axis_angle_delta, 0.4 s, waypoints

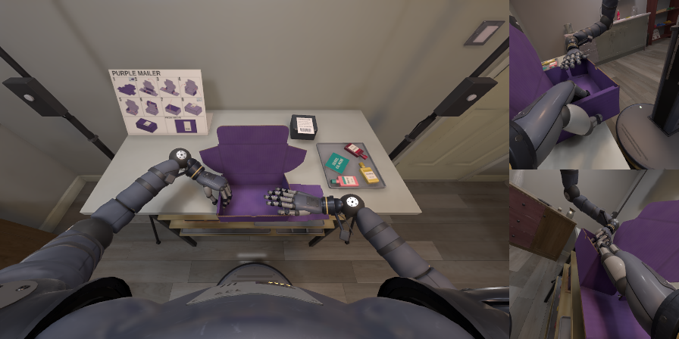R 353 -113 310, 1 55 -83, 23 81 54, 28, tips 50 106 74, 27 143 97, 4 154 102, -18 145 97, -40 124 84. L 381 124 328, -47 -18 -86, 9 96 -25, 4, tips 17 -38 123, 20 -58 124, 4 -55 124, -12 -53 121, -28 -56 109. Base. Head 0 54. Camera 118 -1 920, 58 0 -81, 0 -100 0

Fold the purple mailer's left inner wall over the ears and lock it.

right position: 0.2 0.1 -0.2; rotation: -0.05 -0.99 0.09 0.2; gripper: 2.9; thumb: 0.1 -0.1 0.1; index: 0.0 0.0 0.0; ring: 0.0 0.0 0.0; little: 0.0 0.0 0.0
left position: -0.6 0.1 -2.1; rotation: 0.16 0.98 0.07 5.6; gripper: 1.0; thumb: -0.1 0.4 0.0; index: -0.1 -0.2 0.0; middle: 0.0 -0.2 0.0; ring: 0.0 -0.4 0.0; little: 0.0 -0.4 0.0
base: 0.0 0.0 0.0
head: -0.1 0.0
